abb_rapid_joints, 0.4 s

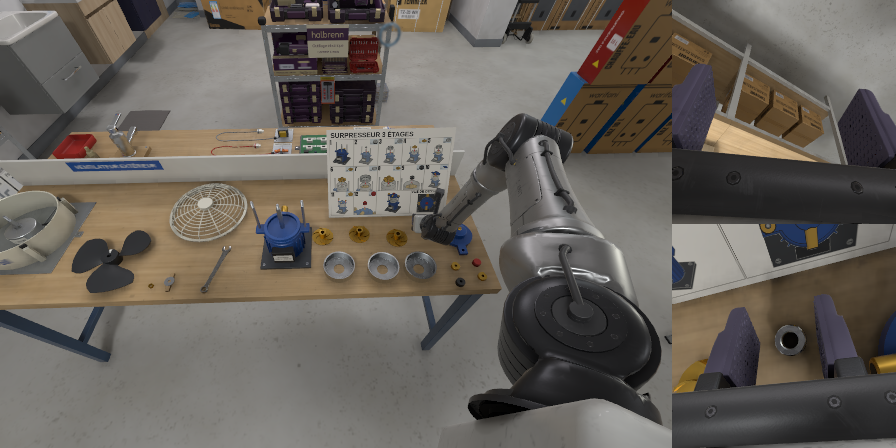R joints 70 84 -147 88 -7 -45 -18, 219 -741 45, 32 -67 -67, -91 -42 0, 43. L joints 125 30 -109 76 -60 95 9, 580 193 589, 1 -2 -100, -56 -83 1, 94. Torso joints 465. Base. Head -62 52. Camera 195 -66 807, 29 -54 -79, -88 -47 0
T_ROB_R: MoveAbsJ [70.3,83.5,-147.2,88.3,-7.3,-45.3,-17.6], vmax, fine, tool0;
T_ROB_R: g_MoveTo 43.5;
T_ROB_L: MoveAbsJ [125.0,30.0,-109.3,76.4,-60.5,95.2,9.2], vmax, fine, tool0;
T_ROB_L: g_MoveTo 94.0;
Set_torso [465.0];
Set_base [0.0,0.0,0.0];
Set_head [-62.2,52.2];

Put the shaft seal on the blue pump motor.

T_ROB_R: MoveAbsJ [62.1,80.3,-141.9,85.1,-7.5,-45.2,-14.0], vmax, fine, tool0;
T_ROB_R: g_MoveTo 43.6;
Set_base [0.1,0.1,0.0];
